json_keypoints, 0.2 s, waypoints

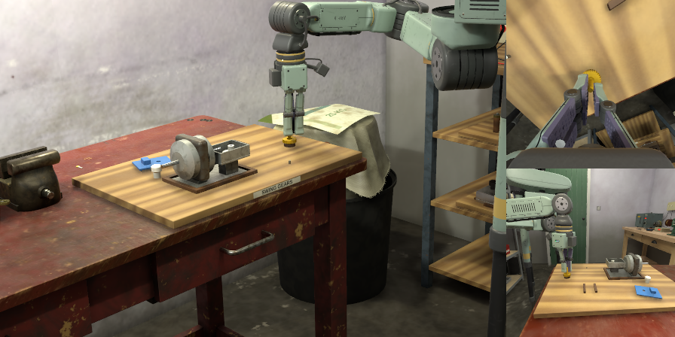R 597 25 62, 0 0 -100, 63 -78 0, 6. Base. Camera -143 1657 588, 43 -84 -33, -89 -45 -4
{"arm": {"points": [596.9, 24.8, 181.8, 589.0, 34.8, 61.8, 605.7, 14.3, 61.9]}, "base": [0.0, 0.0, 0.000]}

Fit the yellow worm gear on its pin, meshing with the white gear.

{"arm": {"points": [596.9, 24.8, 186.3, 590.9, 32.5, 66.3, 603.8, 16.6, 66.4]}}
